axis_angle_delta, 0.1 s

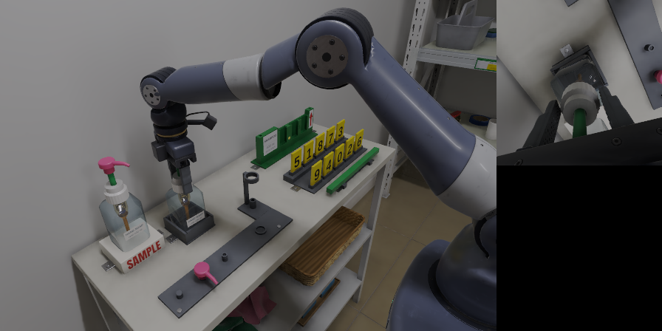R 658 143 960, 0 0 -100, -95 30 0, 54. Base. Camera 127 532 1400, 54 -65 -54, -78 -62 -4

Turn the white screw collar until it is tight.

position: 0.0 0.0 0.0; rotation: 0.00 0.00 1.00 23.5
base: 0.0 0.0 0.0
